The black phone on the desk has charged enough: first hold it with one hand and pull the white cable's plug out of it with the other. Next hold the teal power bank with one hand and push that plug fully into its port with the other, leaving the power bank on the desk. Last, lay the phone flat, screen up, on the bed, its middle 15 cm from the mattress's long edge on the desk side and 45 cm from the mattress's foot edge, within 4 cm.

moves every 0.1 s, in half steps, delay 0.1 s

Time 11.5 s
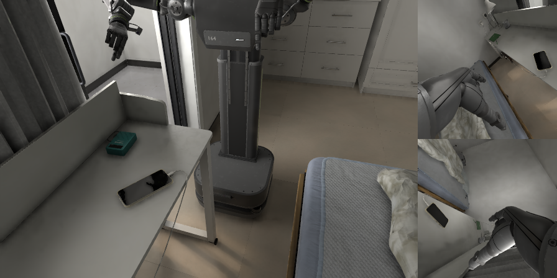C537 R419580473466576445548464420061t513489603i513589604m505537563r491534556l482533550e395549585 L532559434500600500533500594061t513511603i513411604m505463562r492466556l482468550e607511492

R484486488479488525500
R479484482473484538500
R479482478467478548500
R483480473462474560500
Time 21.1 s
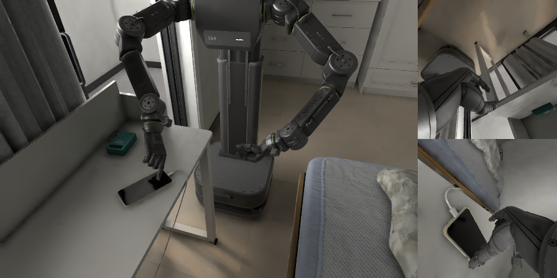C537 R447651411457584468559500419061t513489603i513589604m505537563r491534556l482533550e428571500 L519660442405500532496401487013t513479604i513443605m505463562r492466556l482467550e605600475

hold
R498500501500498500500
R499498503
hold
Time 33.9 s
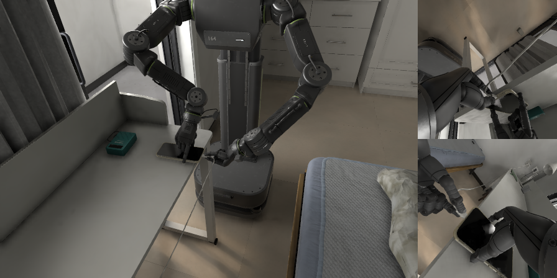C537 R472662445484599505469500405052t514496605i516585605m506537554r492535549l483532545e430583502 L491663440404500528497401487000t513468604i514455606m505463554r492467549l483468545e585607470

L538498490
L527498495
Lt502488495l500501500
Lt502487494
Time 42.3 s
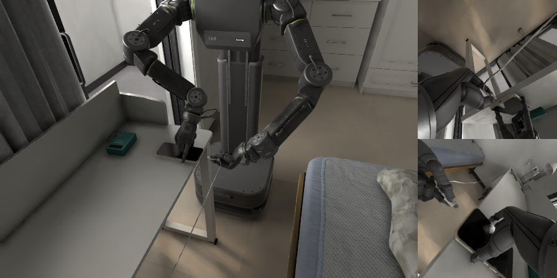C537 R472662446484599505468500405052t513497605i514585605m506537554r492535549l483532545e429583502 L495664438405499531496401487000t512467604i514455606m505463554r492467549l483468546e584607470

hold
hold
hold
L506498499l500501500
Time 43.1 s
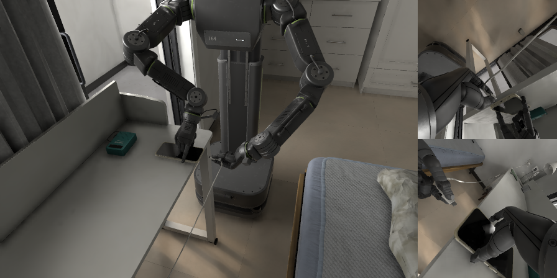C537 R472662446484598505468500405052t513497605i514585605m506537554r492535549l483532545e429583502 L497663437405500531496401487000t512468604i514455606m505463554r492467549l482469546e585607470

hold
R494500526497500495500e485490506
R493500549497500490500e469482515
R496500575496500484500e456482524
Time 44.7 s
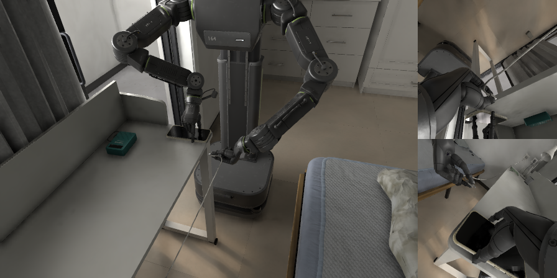C537 R479662474508600497467500406052t510497605i514585605m506537554r492535549l483532545e416586513 L497661439405508530487402483000t512468604i514455606m505463554r492467549l482469546e588603468

hold
Rt500511502i500484503
Rt496487496i500512495
Rt496484493
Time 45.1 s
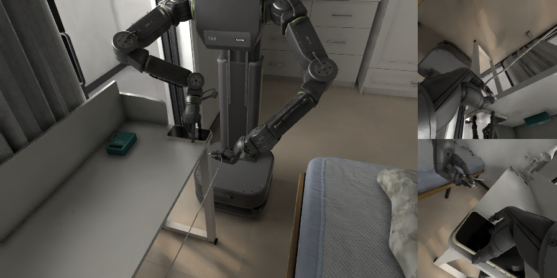C537 R479662474508600497467500406055t509494604i514586605m506537554r492535549l483532545e416586513 L497661439405508530487402483000t512468604i514455606m505463554r492467549l482469546e587603468

Rt496482491i501512495
Rt499494497i502506497
Rt501504502i503500500
Rt502508505i503497502
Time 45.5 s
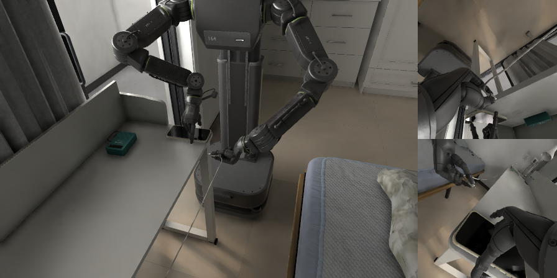C537 R479662474508600498467500406074t506481599i516597600m506537554r492535549l483532545e416586513 L497661439405508530487402483000t512468604i514455606m505463554r492467549l482469546e588603468

Ri502496502
Ri501498501
hold
hold
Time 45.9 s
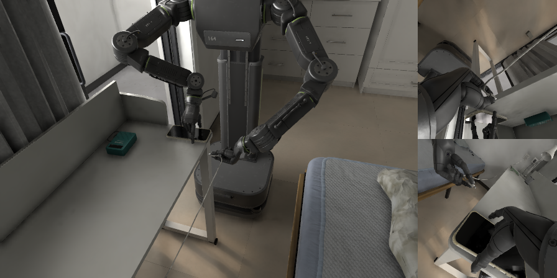C537 R479662474508600498467500406066t507487602i518594602m506537554r492535549l483532545e416586513 L497661439405508530487402483000t512468604i514455606m505463554r492467549l482469546e588603468

hold
hold
hold
R500500500
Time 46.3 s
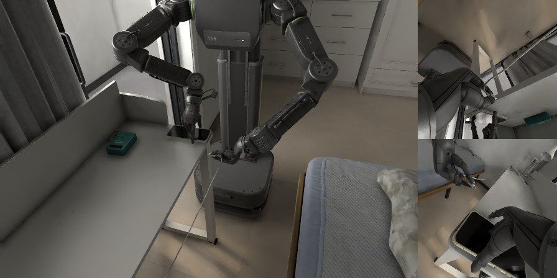C537 R479662474508600498467500406066t508487602i518594602m506537554r492535549l483532545e416586513 L497661439405508530487402483000t512468604i514455606m505463554r492467549l482469546e588603468

hold
hold
hold
R499472503t505502502i495495502m499499509r500499503l500500503
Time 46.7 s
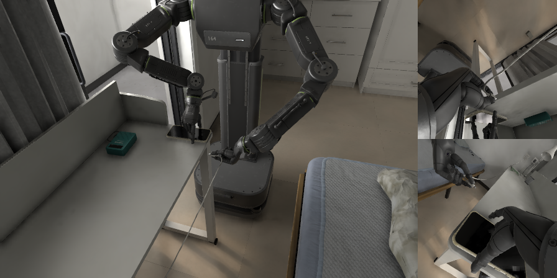C537 R479662474508600498467500406066t508487602i518594602m506537554r492535549l483532545e417586513 L497661439405508530487402483000t512468604i514455606m505463554r492467549l482469546e588603468

R494448501500504500500e491454491
R469434497499514498500e481436499
R444440494501526497500m500501502r500500502e473424505
R424452491503536496500e468432517 Le497494495
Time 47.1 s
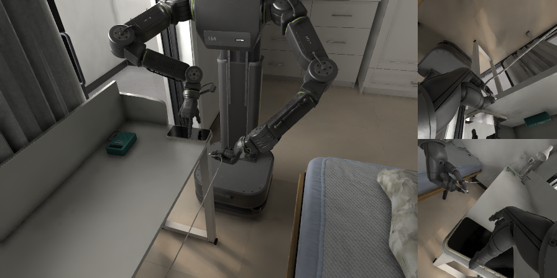C537 R474653473509600497460501408061t512489603i513589604m505536562r492534552l482532548e413576513 L497661439405508530487402483000t512468604i514455606m505463554r492467549l482469546e588603468

R422464490504540495500r500500502l500501501e471448523
R427476492504542495500e476462522
R434486493504542495500r500500502e485468515 L501498502
R442494493503542496500r500500502l500500501e490472508
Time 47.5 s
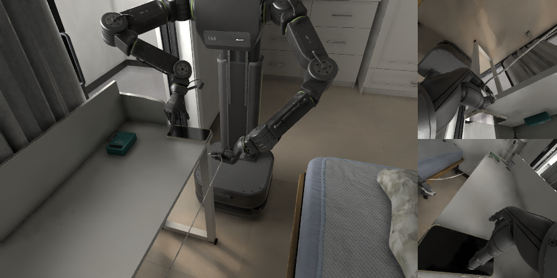C537 R461648472512599497439504421061t512489603i513589604m505537562r492534554l482532549e409568517 L497661439405508530487402483000t512468604i514455606m505463554r492467549l482469546e587602468

R446498493503542496500l500500501e495474503
R447500495503542496500e496478502
R446496493504542495500e494484506
R446498493504542495500e499480503
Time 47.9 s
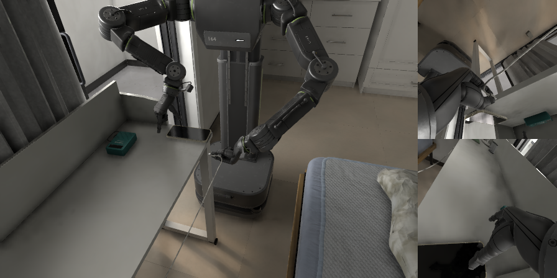C537 R452647470513599495421508440061t512489603i513589604m505537562r492534555l482532550e408564518 L497661439405508530487402483000t512468604i514455606m505463554r492467549l482469546e588602468

R447500495504542495500e502478499
R449500494503542496500
R449498494503542496500
R447498495503542496500
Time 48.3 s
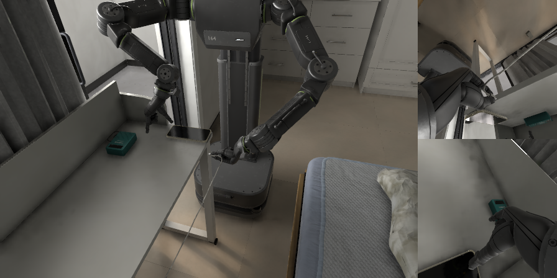C537 R442648469515599493408512462061t512489603i513589604m505537562r492534555l482532550e407561520 L497661439405508530487402483000t512468604i514455606m505463554r492467549l482469546e587602468

R447498495503542496500
R447498495504542495500e499496503
R447500495504542495500e504484495
R449498494503542496500
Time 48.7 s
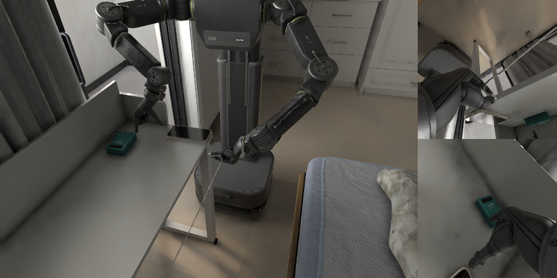C537 R432648468516598492402515488061t512489603i513589604m505537562r492534555l482532550e406560521 L496661439405508530487402484000t512468604i514455606m505463554r492467549l482469546e588602468

R449498494503542496500
R447500495503542496500
R447500495504542495500
R444500494503538496500
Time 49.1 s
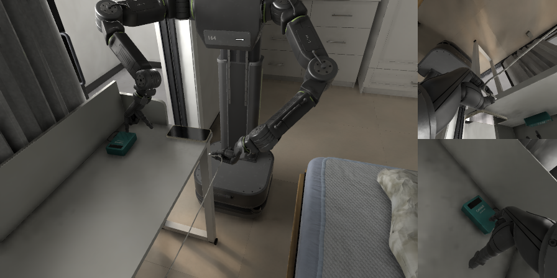C537 R423648466517598489403518514061t513489603i513589604m505537562r492534555l482532550e405560522 L497661439405508530487402483000t512468604i514455606m505463554r492467549l482469546e587602468

R443504492501530497500
R439508492502520499500
R440512494
R449512494
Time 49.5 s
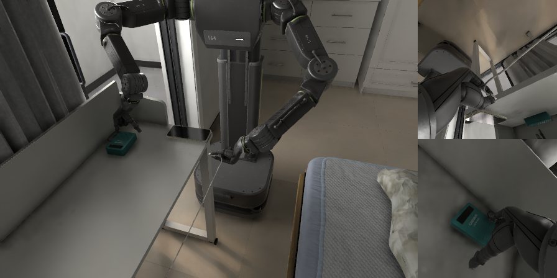C537 R414649465516598488406519528061t513489603i513589604m505537562r492534555l482532550e404562523 L497661439405508530487402483000t512468604i514455606m505463554r492467549l482469546e587602468

R461510496
R477504499498500501500
hold
hold
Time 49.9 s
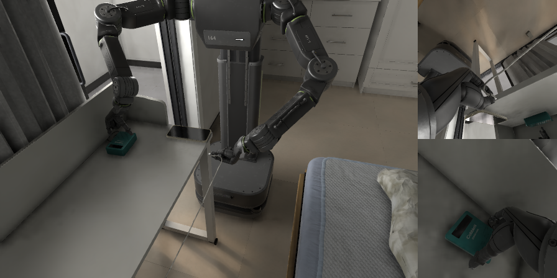C537 R407651464516598488406519529061t513489603i513589604m505537562r492534555l482532550e403563524 L496661439405508530487402483000t512468604i514455606m505463554r492467549l482469546e587602468

hold
hold
hold
hold
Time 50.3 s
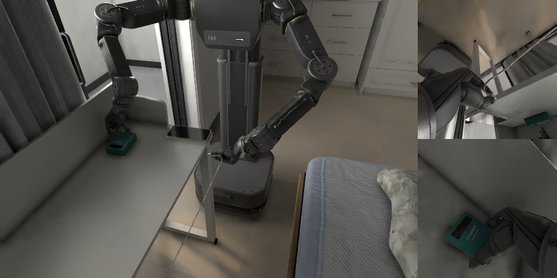C537 R407651464516598488406519529061t513489603i513589604m505537562r492534555l482532550e403563524 L496661439405508530487402483000t512468604i514455606m505463554r492467549l482469546e587602468

R503498501
hold
hold
hold
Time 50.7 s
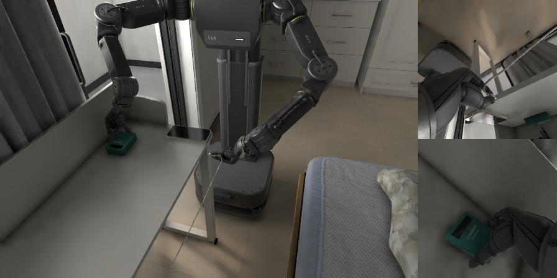C537 R407650464516598488406519529061t513489603i513589604m505537562r492534555l482532550e404563524 L496661439405508530487402483000t512468604i514455606m505463554r492467549l482469546e587602468

R501514502
R499530503
R500538504
R501536502
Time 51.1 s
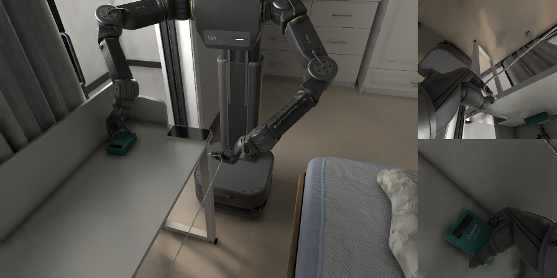C537 R407655464516598488406519529061t513489603i513589604m505537562r492534555l482532550e404566523 L496661439405508530487402483000t512468604i514455606m505463554r492467549l482469546e587602468

R501528502
R501522502
hold
hold
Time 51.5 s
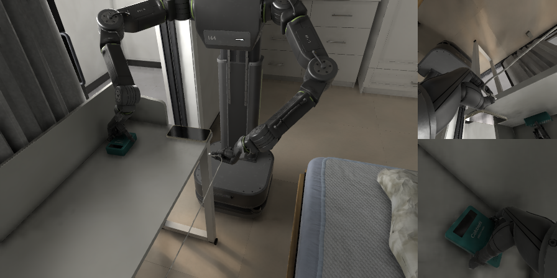C537 R407659464516598488406519529061t513489603i513589604m505537562r492534555l482532550e405568522 L496661439405508530487402483000t512468604i514455606m505463554r492467549l482469546e587602468

hold
hold
Rt500505501i499495501
hold
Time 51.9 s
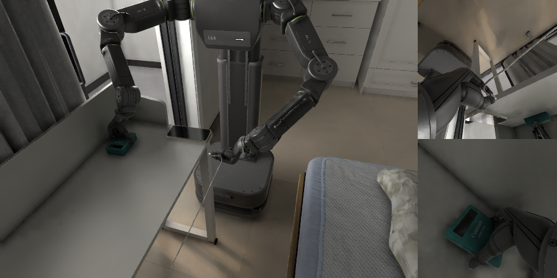C537 R407659464516598488406519529059t513490603i513588604m505537562r492534555l482532550e405568522 L497661439405508530487402483000t512468604i514455606m505463554r492467549l482469546e587602468

Rt500505501i500496501
Ri500494500
Ri500494500
Rt500501500i500494500
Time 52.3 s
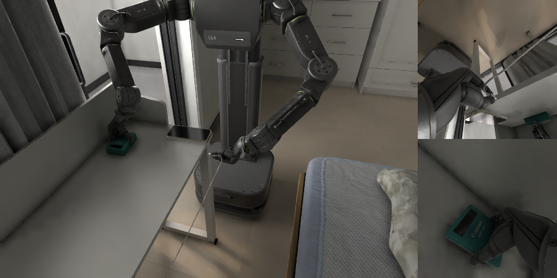C537 R407659464516598488406519529053t513493604i512581605m505537562r492534555l482532550e405568522 L497661439405508530487402483000t512468604i514455606m505463554r492467549l482469546e587602468

Rt500511502i500492502
Rt501528501i502476501m500500498r500500498l500501498
Rt502543497i503461496m500500497l501500498
Rt502545496i503457494r500500497l501500498
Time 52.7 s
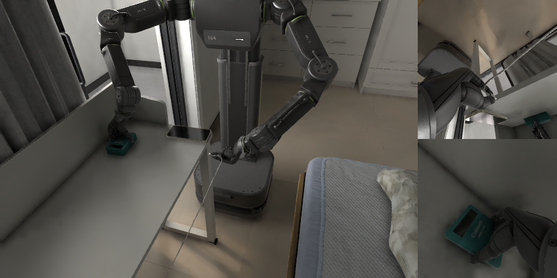C537 R407659464516598488406519529050t512496605i513580606m505537561r492534554l482533549e405568522 L497661439405508530487402483000t512468604i514455606m505463554r492467549l482469546e587602468

Rt502544495i503456493m500500497l501500498
Rt503543495r500500498
Rm500500497r500500498l500500498
Rr500500498l500500498
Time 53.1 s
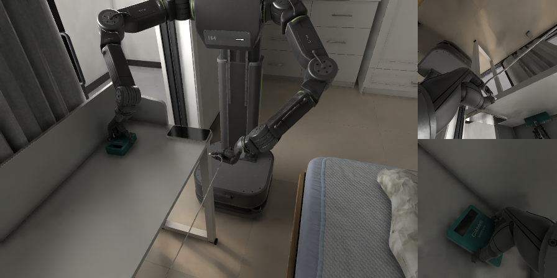C537 R407659464516598488406519529048t512498605i512580605m505537557r492534552l483533547e405568522 L497661439405508530487402483000t512468604i514455606m505463554r492467549l482469546e587602468

hold
Rm500500498r500500498l500501498
Rl501499500
hold
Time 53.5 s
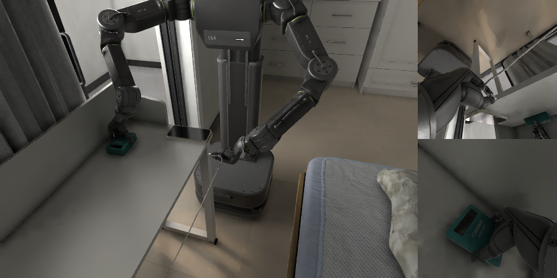C537 R407659464516598488406519529048t513498605i512580605m505537555r492534550l482533545e405568522 L497661439405508530487402483000t512468604i514455606m505463554r492467549l482469546e587602468

hold
hold
hold
hold
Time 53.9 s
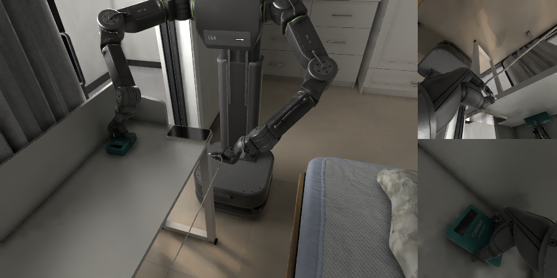C537 R407659464516598488406519529048t513498605i512580605m505537555r492533549l483532545e405568522 L497661439405508530487402483000t512468604i514455606m505463554r492467549l482469546e587602468

hold
hold
hold
hold
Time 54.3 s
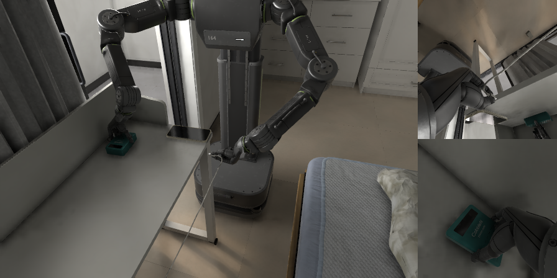C537 R407659464516598488406519529048t513498605i512580605m505537555r492533549l483532545e405568522 L497661439405508530487402483000t512468604i514455606m505463554r492467549l482469546e587602468

R509500504499512498500
R519500506497526499500
R528500505496536500500
R531500506496540502500e516504480
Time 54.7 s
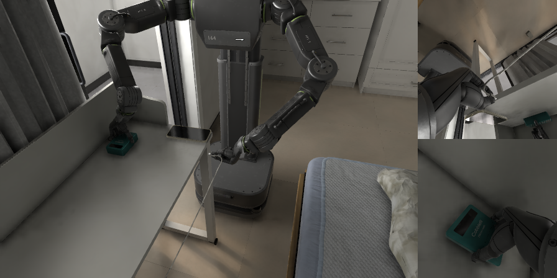C537 R409659464514598485410519540048t512499605i513581605m505537555r492533549l483532545e406569521 L496661439405508530487402483000t512468604i514455606m505463554r492467549l482469546e587602468

R533500507496542502500e519504476
R535500506496544502500e523498471
R537498505497544499500e525492470
R539498504497544499500e529490466
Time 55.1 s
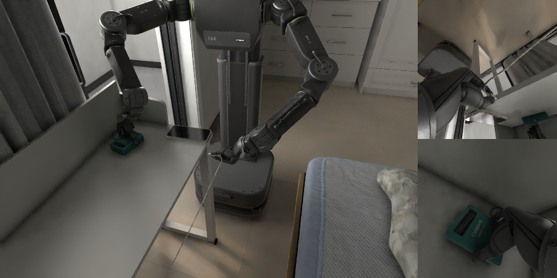C537 R414659465508598480421518559048t512499605i513581605m505537555r492533549l483532545e408569518 L496661439405508530487402484000t512468604i514455606m505463554r492467549l482469546e588602468

R538498502499542498500e528494468
R539500501501542497500e529496470
R540498498503542496500e531502469
R542500498502544495500e530502472
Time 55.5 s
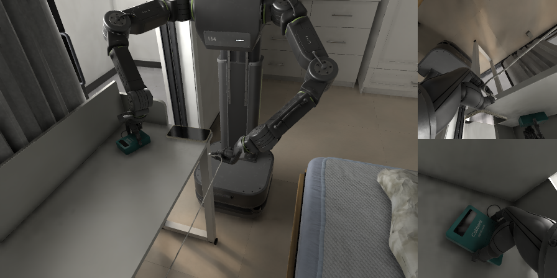C537 R421659465503598479442519579048t512499605i513581605m505537555r492533549l483532545e415567511 L497661439405508530487402484000t512468604i514455606m505463554r492467549l482469546e588602468

R544500497502544495500e529502475
R544500497501542493500
R545500494501540490500e523510480
R544500492502542487500e525508479
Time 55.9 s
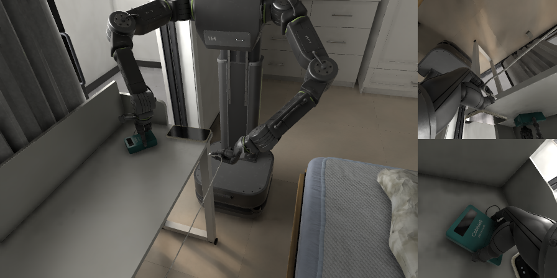C537 R429659464501598480465519592048t512499605i513581605m505537555r492533549l483532545e419568507 L497661439405508530487402483000t512468604i514455606m505463554r492467549l482469546e588602468

R544500489502542487500
R546500488501540486500
R551500488500538484500
R552500487499538482500
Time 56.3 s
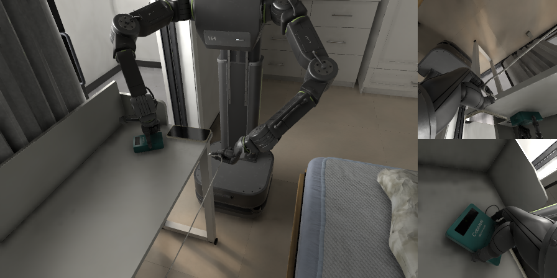C537 R436659462503598481488519597048t512499605i513581605m505537555r492533549l483532545e422569505 L497661439405508530487402483000t512468604i514455606m505463554r492467549l482469546e588602468

R556500485497538479500
R559500483496538477500
R563500481496536477500
R567500481495532478500
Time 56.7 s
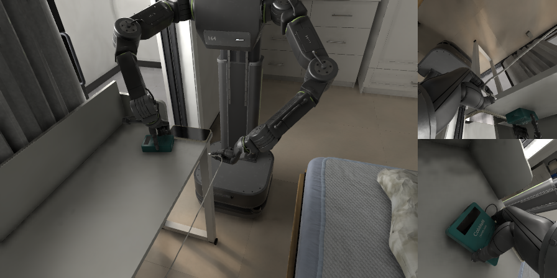C537 R448659458512597479516519597048t512499605i513581605m505537555r492533549l483532545e424573504 L497661439405508530487402483000t512468604i514455606m505463554r492467549l482469546e588602468

R572500481494526481500
R575500479493522483500
R580502479495516487500
R582502478496512489500
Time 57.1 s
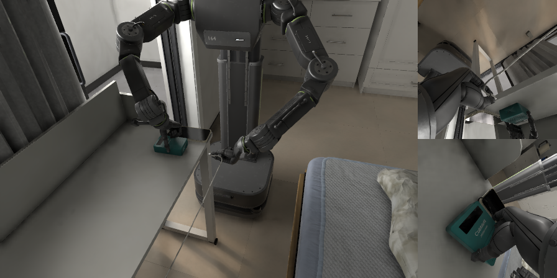C537 R461659454518595475532519593048t513499605i513581605m505537555r492533549l483532545e427576502 L497661439405508530487402484000t512468604i514455606m505463554r492467549l482469546e588602468

R575502479495508491500
R562502484496506493500
R546500488497504495500
R532500492498504496500
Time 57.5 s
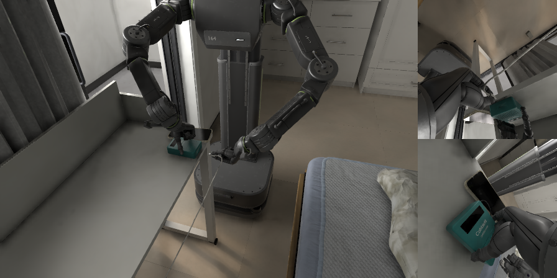C537 R473659451521594473536518591048t513499605i513581605m505537555r492533549l483532545e432578500 L497661439405508530487402483000t512468604i514455606m505463554r492467549l482469546e588602468

R519502497
hold
R501500502497500499500
hold
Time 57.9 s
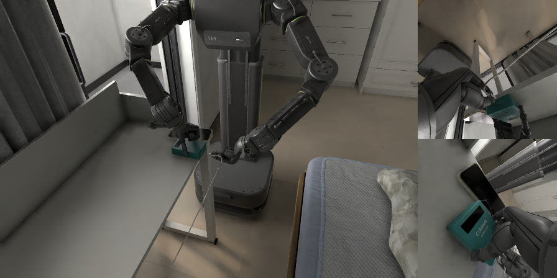C537 R475659450521594472538518591048t513499605i513581605m505537555r492533549l483532545e433578499 L497661439405508530487402483000t512468604i514455606m505463554r492467549l482469546e588602468

hold
L491498512504500500500
L484498520507498501500
L479498525
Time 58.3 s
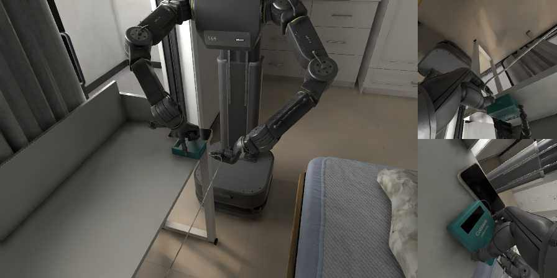C537 R475659450521594472537519591048t513499605i513581605m505537555r492533549l483532545e433578499 L495661441405507530487403481000t512468604i514455606m505463554r492467549l482469546e587602468

L483498519504498500500
R501502502 L484498513
L489498508
hold
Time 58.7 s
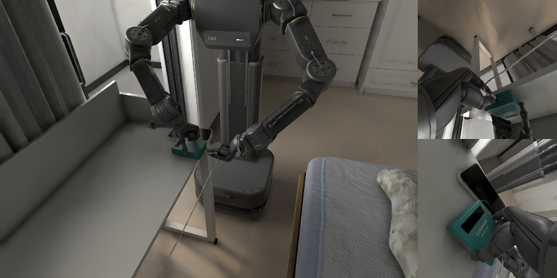C537 R475659450521594472537519591048t513499605i513581605m505537555r492533549l483532545e433578499 L492661443405507529487403479000t512468604i514455606m505463554r492467549l482469546e586603468

L496498502
hold
hold
hold
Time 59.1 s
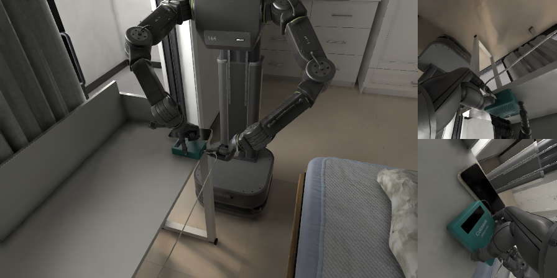C537 R475659450521594472537519591048t513499605i513581605m505537555r492533549l483532545e433578499 L492661443405507529487403479000t512468604i514455606m505463554r492467549l482469546e586603468

hold
hold
hold
hold
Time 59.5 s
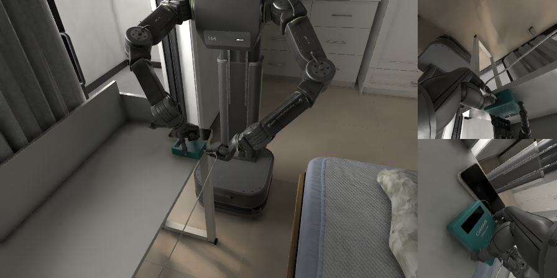C537 R475659450521594472537519591048t513499605i513581605m505537555r492533549l483532545e433578499 L492661443405507529487403479000t512468604i514455606m505463554r492467549l482469546e586603468

L503500501
hold
L501498502
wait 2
L499500503496502500500
L497500504493504499500
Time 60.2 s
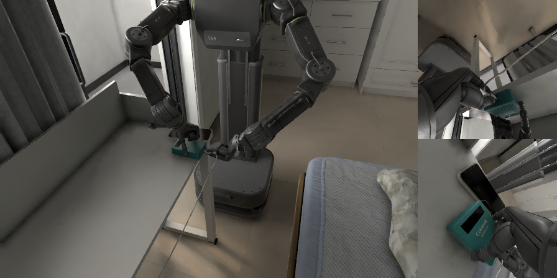C537 R475659450521594472537519591048t513499605i513581605m505537555r492533549l483532545e433578499 L492661443405507529487403479000t512468604i514455606m505463554r492467549l482469546e586603468

L496498505
hold
L495498503500500500500
L495500503502500499500
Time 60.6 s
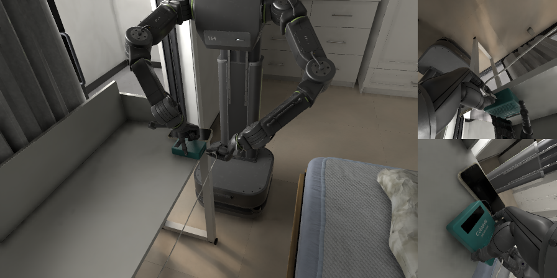C537 R475659450521594472537519591048t513499605i513581605m505537555r492533549l483532545e433578499 L492661444405508531486403482000t512468604i514455606m505463554r492467549l482469546e586602467

L493498504
L492498507504500498500
L490498508
L489498508
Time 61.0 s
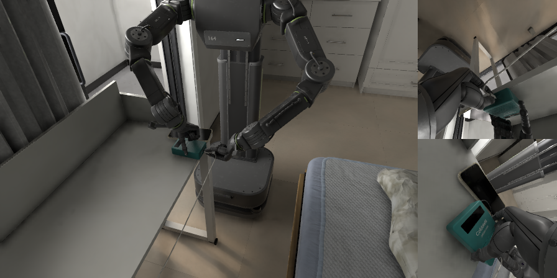C537 R475659450521594472537519591048t513499605i513581605m505537555r492533549l483532545e433578499 L491661444405508530486403481000t512468604i514455606m505463554r492467549l482469546e585602467

hold
hold
hold
hold
L491498505
